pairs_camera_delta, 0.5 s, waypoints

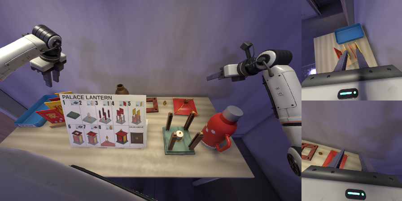R 371 -131 584, -9 0 100, 99 -9 9, 60. L -528 -99 540, -56 52 64, 15 -70 70, 34. Base. Camera 586, 0 -71 -71

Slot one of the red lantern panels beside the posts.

R: position x=+0 y=+0 z=+0 | L: position x=-40 y=+67 z=+74 rotation rx=+0.4 ry=-14.6 rz=-14.4 | base forward=+0 left=+0 turn_left=+0.0
